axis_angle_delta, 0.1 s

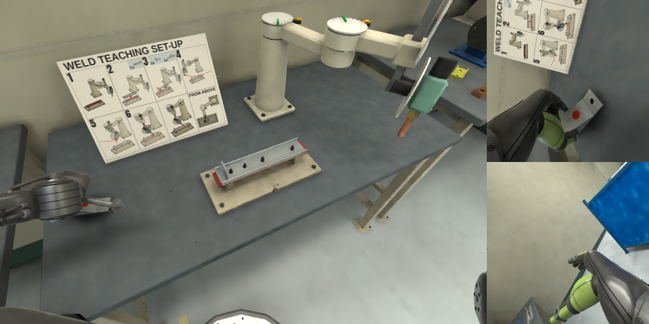R 379 -460 448, 81 -58 -8, -57 -81 11, 96, tips 15 -12 123, 21 106 124, 4 106 125, -13 107 122, -28 104 102. L 330 492 47, -16 51 -85, -95 -31 0, 20, tips 16 -23 124, 14 -73 125, 6 -44 67, -10 -40 60, -21 -40 54. Base. Head 10 50. Camera 97 15 584, 63 11 -77, 17 -98 0

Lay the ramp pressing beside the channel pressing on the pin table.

right position: 0.0 0.0 0.0; rotation: 0.85 -0.53 0.06 0.1
left position: 0.0 -0.1 0.9; gripper: 0.6; thumb: 0.2 -3.2 -1.1; index: 0.6 3.4 -1.1; middle: 0.0 0.0 -0.3; ring: 0.0 -0.1 -0.2; little: 0.0 -0.1 -0.1
base: 0.0 0.0 0.0
head: -0.1 0.0
